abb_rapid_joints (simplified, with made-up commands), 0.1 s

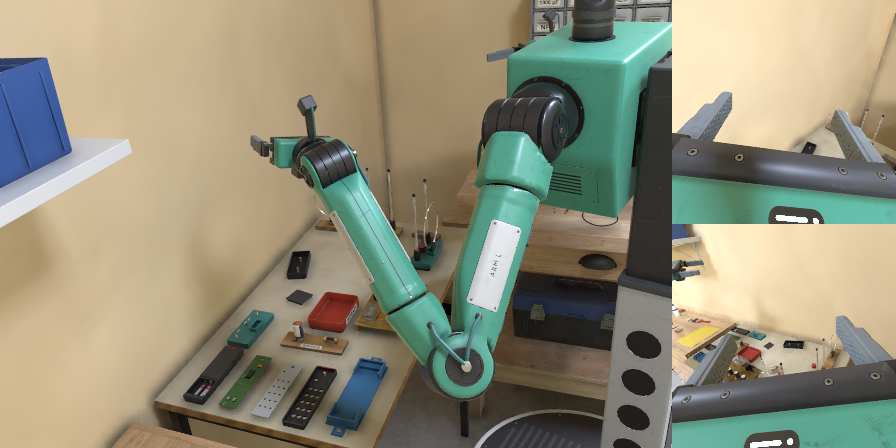R joints -9 31 48 144 -73 72 -25, 370 -318 478, 64 76 -7, 77 -64 3, 110. L joints -7 43 41 135 -96 55 -24, 475 395 497, 88 -46 -7, -47 -86 -21, 110. Torso joints 757. Base. Camera -337 1208 887, 59 -67 -45, -78 -61 -11
T_ROB_R: MoveAbsJ [-8.7,31.4,48.3,143.8,-72.6,71.7,-25.1], v10, fine, tool0;
T_ROB_R: g_MoveTo 110.0;
T_ROB_L: MoveAbsJ [-7.2,42.8,41.4,135.2,-95.8,55.4,-23.6], v10, fine, tool0;
T_ROB_L: g_MoveTo 110.0;
Set_torso [756.9];
Set_base [0.0,0.0,0.0];

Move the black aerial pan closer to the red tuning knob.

T_ROB_R: MoveAbsJ [-8.7,31.4,48.3,144.0,-72.6,71.7,-25.0], v10, fine, tool0;
T_ROB_L: MoveAbsJ [-7.3,42.8,41.5,135.2,-95.7,55.4,-23.7], v10, fine, tool0;
Set_base [0.3,-0.1,0.0];
